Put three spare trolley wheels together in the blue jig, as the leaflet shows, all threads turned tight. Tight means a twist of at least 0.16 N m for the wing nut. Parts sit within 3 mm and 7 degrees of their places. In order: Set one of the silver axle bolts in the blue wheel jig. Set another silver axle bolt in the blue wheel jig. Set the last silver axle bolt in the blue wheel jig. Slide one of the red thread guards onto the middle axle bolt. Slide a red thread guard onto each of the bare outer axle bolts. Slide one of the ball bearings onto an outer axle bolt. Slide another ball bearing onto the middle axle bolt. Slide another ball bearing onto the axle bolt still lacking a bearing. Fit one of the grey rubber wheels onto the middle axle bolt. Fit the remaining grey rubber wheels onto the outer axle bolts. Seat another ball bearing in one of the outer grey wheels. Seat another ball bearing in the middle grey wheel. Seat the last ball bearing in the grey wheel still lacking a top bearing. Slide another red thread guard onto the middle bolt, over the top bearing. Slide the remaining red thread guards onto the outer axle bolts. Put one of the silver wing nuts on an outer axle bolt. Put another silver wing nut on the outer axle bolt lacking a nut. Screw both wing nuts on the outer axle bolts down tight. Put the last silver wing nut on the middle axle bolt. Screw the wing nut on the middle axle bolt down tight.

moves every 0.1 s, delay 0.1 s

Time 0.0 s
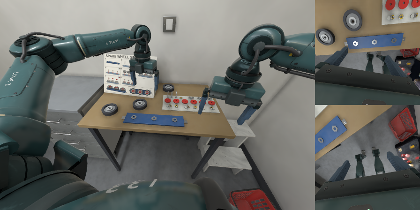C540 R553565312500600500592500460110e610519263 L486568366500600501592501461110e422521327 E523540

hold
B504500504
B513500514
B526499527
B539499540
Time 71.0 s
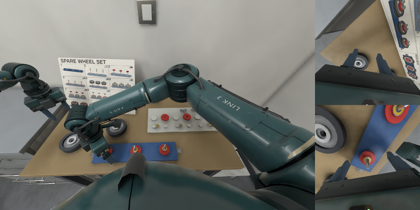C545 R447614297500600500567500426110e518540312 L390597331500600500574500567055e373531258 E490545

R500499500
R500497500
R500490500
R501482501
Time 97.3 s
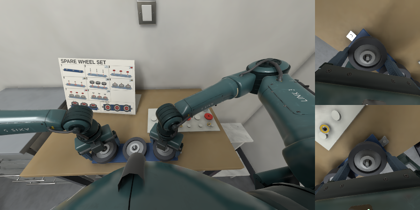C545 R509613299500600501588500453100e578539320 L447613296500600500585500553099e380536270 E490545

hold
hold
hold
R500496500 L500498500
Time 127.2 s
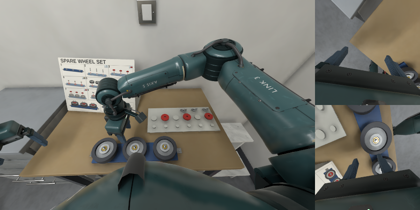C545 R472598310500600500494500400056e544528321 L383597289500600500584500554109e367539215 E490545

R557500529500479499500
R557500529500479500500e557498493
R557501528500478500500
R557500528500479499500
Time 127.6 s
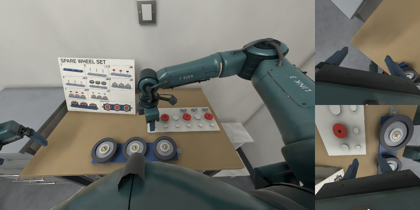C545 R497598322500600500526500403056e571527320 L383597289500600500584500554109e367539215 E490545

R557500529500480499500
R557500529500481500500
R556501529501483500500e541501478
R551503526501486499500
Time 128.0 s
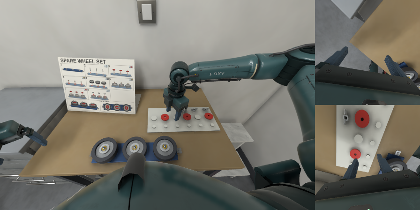C545 R523598334500600500554500416056e593529313 L383597289500600500584500554109e367539215 E490545

R543505522500489499500
R529509515500494500500
R516510508500497500500
R506506503
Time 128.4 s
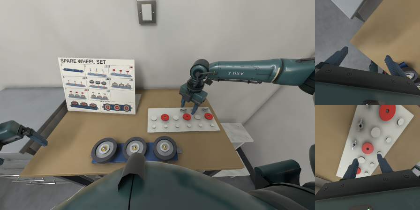C545 R542600344500600500566500425056e605531305 L383597289500600500584500554109e366539215 E490545

R501502501
hold
hold
R500505500
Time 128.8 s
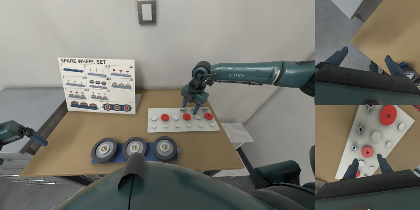C545 R543602345500600500567500426056e605532305 L383597289500600500584500554109e367539215 E490545

R500510501
R501516501
R501520501
R500522500
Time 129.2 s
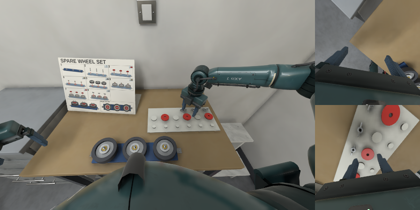C545 R544607345500600500567500426056e605533305 L383597289500600500584500554109e367539215 E490545

R500520500
R500516500
R501511500
R500506500
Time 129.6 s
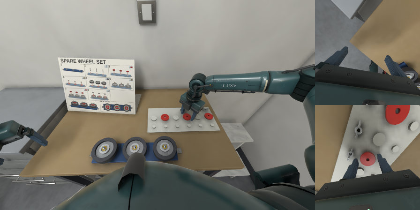C545 R544615345500600500567500426056e604537306 L383597289500600500584500554109e367539215 E490545

hold
hold
hold
R500499500500500500460
R500499500500500500460
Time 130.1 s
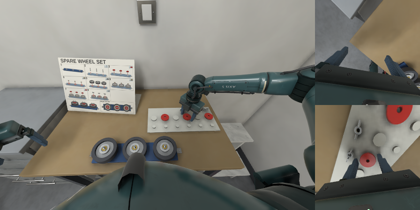C545 R544616345500600500567500426056e604538307 L383597289500600500584500554109e367539215 E490545

R500500500500500500460
R500500500500500500460
R500500500500500500490
R500500500500500500490
R500496500500500500490
R500488500
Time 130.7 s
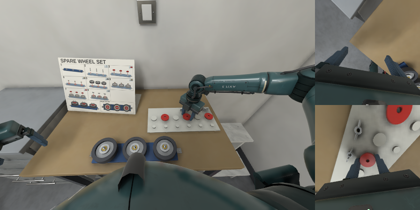C545 R544616345500600500567500426044e604538307 L383597289500600500584500554109e367539215 E490545

R500477499
R499465499e504483496
R489461493
R474465482
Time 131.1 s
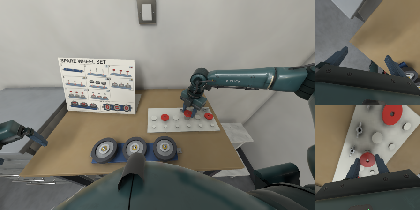C545 R543606345500600500567500426044e605534305 L383597289500600500584500554109e367539215 E490545

R462476473
R455489468
R452498466e467492519
R451500465
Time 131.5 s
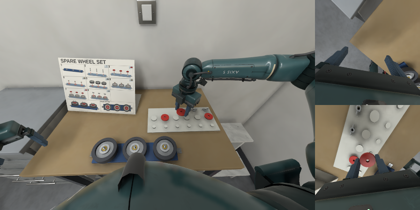C545 R528596334500600500567500426044e598529310 L383597289500600500584500554109e367539215 E490545

R451500465
R451500465
R452501466
R451501466
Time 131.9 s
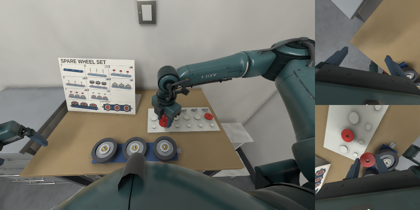C545 R506596319500600500567500426044e580526318 L383597289500600500584500554109e367539215 E490545

R455502469
R462505473e454500503
R472509480
R484512489
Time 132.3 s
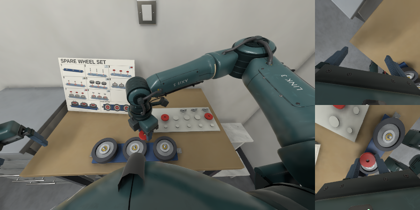C545 R487597305501600500567500426044e558526322 L383597289500600500584500554109e367539215 E490545

R493510496
hold
R500501500
hold
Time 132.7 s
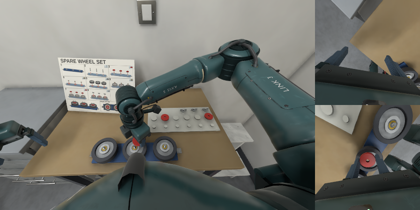C545 R482601302500600500567500426044e552528322 L383597289500600500584500554109e367539215 E490545

hold
hold
R496500495
R491501491
R490503490
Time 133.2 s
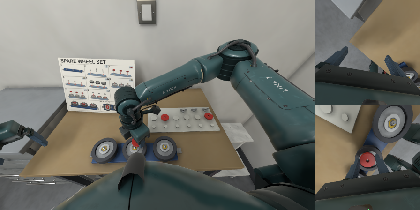C545 R481601301500600500567500426044e551528322 L383597289500600500584500554109e366539215 E490545

R492505492
R496508496
R499509499
R500509500
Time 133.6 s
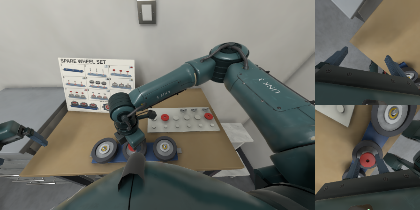C545 R478604298500600500567500426044e547530322 L383597289500600500584500554109e367539215 E490545

R500508500
R500507500
R500506500
hold
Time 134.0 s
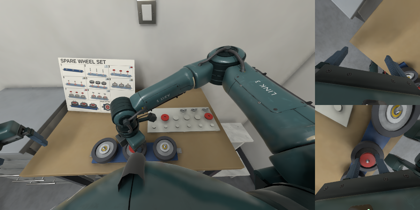C545 R478607298500600501567500426044e547532322 L383597289500600500584500554109e367539215 E490545

R500501500
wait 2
R500501500500500500512 L500500500500500500460
L500500500500500500460
L500500500500500500460
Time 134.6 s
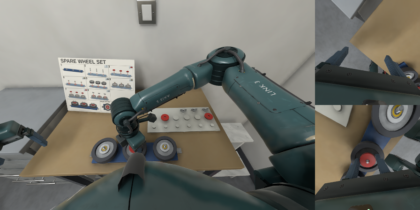C545 R478607298500600501567500426052e546532322 L383597289500600500584500554103e367539215 E490545

L500500500500500500460
L500500500500500500467
hold
hold
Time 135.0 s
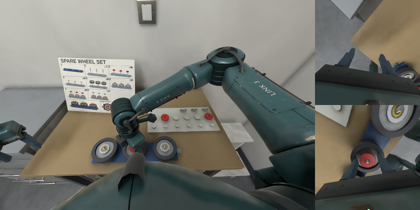C545 R478607298500600501567500426056e546532322 L383597289500600500584500554067e367539215 E490545

hold
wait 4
R500499500 L504500502
L512500506
R500495500 L524500511500501500500
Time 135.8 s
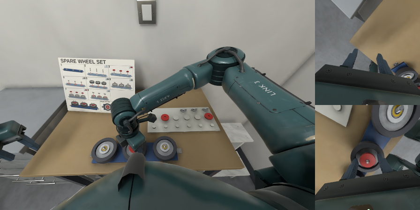C545 R478607298500600501567500426056e546532322 L383597289500600500584500554056e367539215 E490545

R500487500 L536500516
R509482505 L546501520500502500500
R524480512 L554501524501502500500e503484548
R539484519 L558500526501502500500e507482556
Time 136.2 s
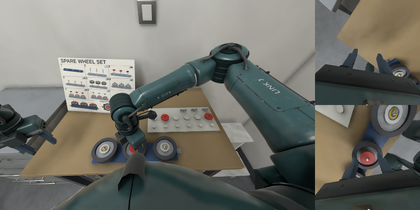C545 R480602299500600501567501426056e549530322 L398597295500600499585500552056e366537227 E490545

R550492525 L558499526500502500500e513484560
R555499528 L559501525500503499500e518488559
R557500529 L559501526501503499500
R557500528 L559501525500503499500
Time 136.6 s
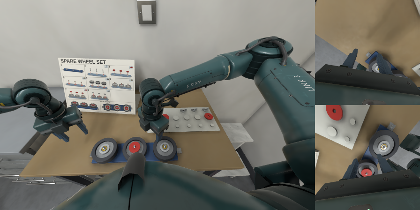C545 R500598309500600500567501426056e573527320 L423598306500600500587500549056e371530253 E490545

R557500528e556500476 L559500525500503500500
R557500529e552499472 L558500525500503500500
R557500529 L558500525500503499500
R557500529 L559500525501503499500
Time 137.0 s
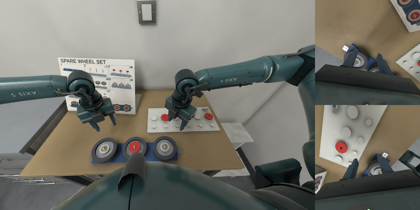C545 R525598321499600500567500426056e598527310 L449598317499600499589501546056e387527278 E490545

R557500528 L559501524501503499500e550500537
R557500528 L558501524500503499500e552500532
R557500529501500499500 L557501525500503500500
R553501528 L558501525500503500500
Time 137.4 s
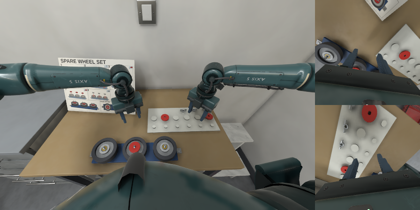C545 R551598334499600500567500426056e614530296 L475598328500600500591500542056e409528295 E490545

R547504524 L558500525
R536507518 L554502523500502499500
R522510511 L547505521
R510508506 L535508516
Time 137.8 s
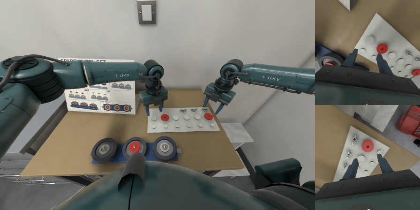C545 R571600344500600500567500426056e620533288 L500599338500600499592501539056e435532303 E490545

R503504502 L521510511501501500500
R500501500 L509509506
hold
L500501501
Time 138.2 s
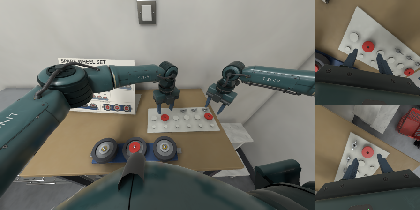C545 R574602345500600500567500426056e621534288 L512602343500600500593500538056e449536303 E490545

hold
hold
L499500500
hold
R500503500 L500503500
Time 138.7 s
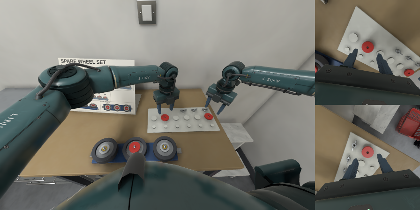C545 R574602345500600500567500426056e621534288 L512603343500600500593500538056e449536303 E490545

R500507500 L500507500
R501513500 L500513501
R501518500 L501518501
R501521500 L501521501
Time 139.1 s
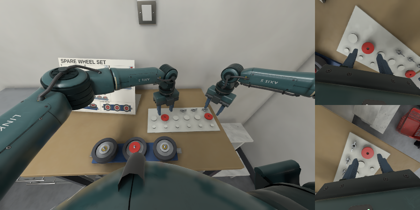C545 R574605345500600500567500426056e621535288 L512606343500600500593500538056e449538303 E490545

R500521500 L500522500
R500518500e497502504 L500519500
R499513500e498501503 L500514500
R500508500e499499501 L500508500
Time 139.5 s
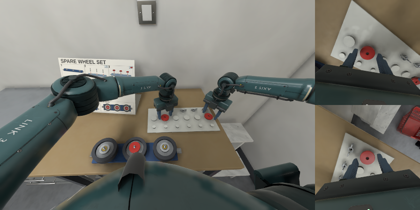C545 R575614345500600500567500426056e620537290 L512615343500600500593500537056e450543303 E490545

hold
R500500500
hold
hold
R500500500500500500460 L500500500500500500460
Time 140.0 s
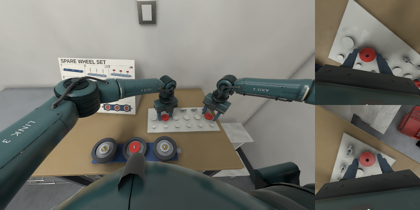C545 R575616345500600500567500426056e619537290 L512617344500600500593500537056e451544303 E490545

R500500500500500500460 L500500500500500500460
R500500500500500500460 L500500500500500500460
R500500500500500500460 L500500500500500500460
R500500500500500500490 L500500500500500500490
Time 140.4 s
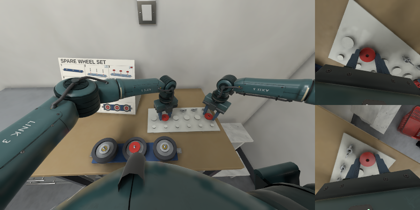C545 R575616345500600500567500426045e619537290 L512617344500600500593500537045e451544303 E490545

R500500500500500500490 L500500500500500500490
R500496500500500500490 L500495500500500500490
R500488500 L500487500
R499477500 L499475499
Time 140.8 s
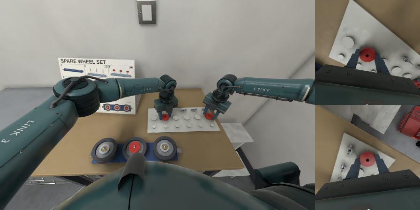C545 R575615345500600500567500426044e620536290 L512615343500600500593500537044e451544303 E490545

R498466499 L497462498
R489461492 L486459492
R475465481 L469466481
R462476473 L456478473500500500500
